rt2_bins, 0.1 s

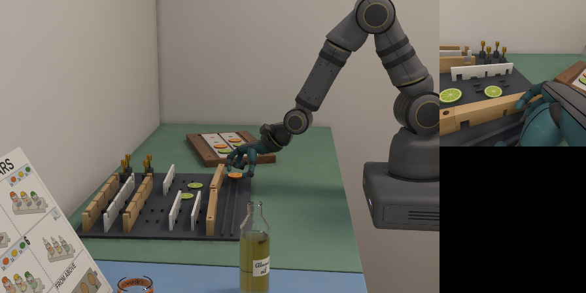R 507 -6 892, 41 36 -84, 68 -73 2, 34, tips 13 7 93, 13 71 94, 5 37 62. Base. Camera 345 1515 1370, 13 -96 -25, -99 -13 -1

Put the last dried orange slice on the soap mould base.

0 128 128 128 128 128 128 147 128 128 128 128 128 128 128 128 128 128 127 128
